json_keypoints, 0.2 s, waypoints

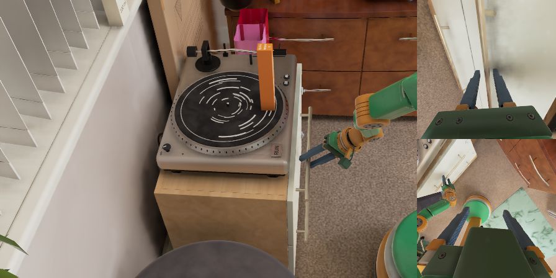R 359 -105 859, 0 0 -100, 0 -100 0, 80. L 402 215 407, 55 45 -70, 48 52 71, 30. Camera -325 869 1556, 63 -30 -72, -55 -83 -13
{"right": {"points": [358.9, -105.0, 979.1, 358.9, -55.2, 859.1, 358.8, -155.2, 859.2]}, "left": {"points": [336.4, 160.8, 491.1, 414.3, 228.0, 424.7, 390.5, 202.4, 389.4]}}

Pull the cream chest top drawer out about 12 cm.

{"left": {"points": [337.0, 160.8, 491.6, 407.8, 220.3, 414.6, 398.2, 210.0, 400.4]}}
